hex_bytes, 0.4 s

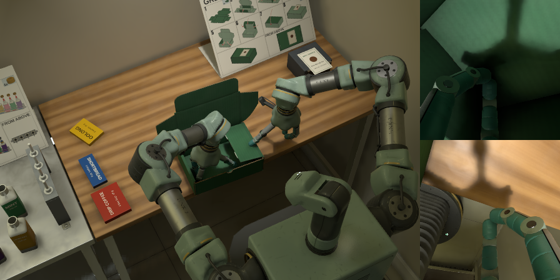R 184 1387 1057, 4 99 11, 93 -8 36, 74, tips 0 -118 122, 8 4 147, -7 4 147. L -92 1445 949, -23 97 -3, 92 23 31, 72, tips 0 117 123, 8 -3 146, -6 -4 146. Base. Camera 2262, -3 80 60, 100 4 0

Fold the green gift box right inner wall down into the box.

8077F58068047F97F97C68008008008008008008008008008027FC80380080080082B800800800800800800800800800800800800
